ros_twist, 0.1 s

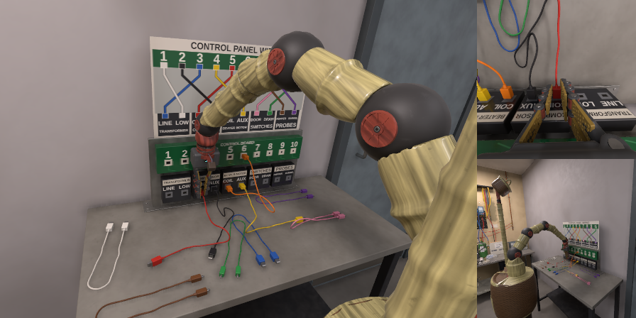R 766 219 86, 16 2 -99, -14 99 0, 18. Base. Camera -115 371 612, 87 -28 -40, -27 -96 8

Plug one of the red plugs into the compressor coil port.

twist: {linear: {x: 0.019, y: 0.004, z: 0.007}, angular: {x: 0.02, y: -0.03, z: 0.00}}
gripper: {position: 0.000}
cmd_vel: {linear: {x: 0.000, y: 0.000}, angular: {z: 0.00}}
